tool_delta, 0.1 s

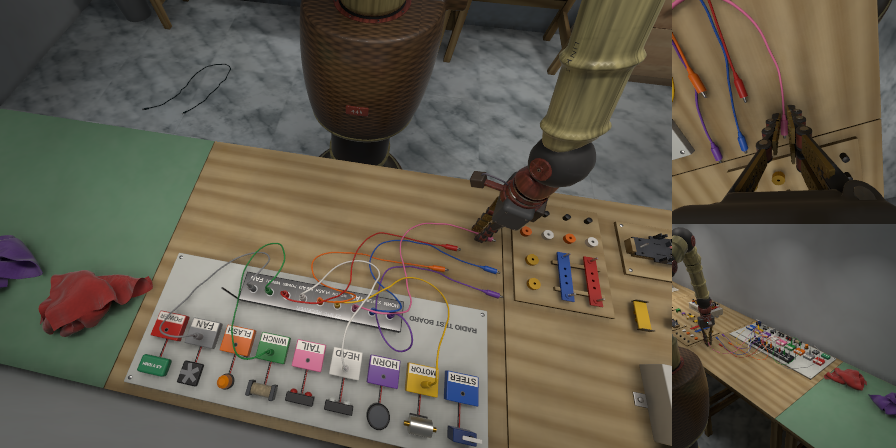R 329 661 282, 0 100 0, 45 0 89, 10. Base. Camera 680, -1 91 42, 100 1 0

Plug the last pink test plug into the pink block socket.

R503494482500501500490 B500500500
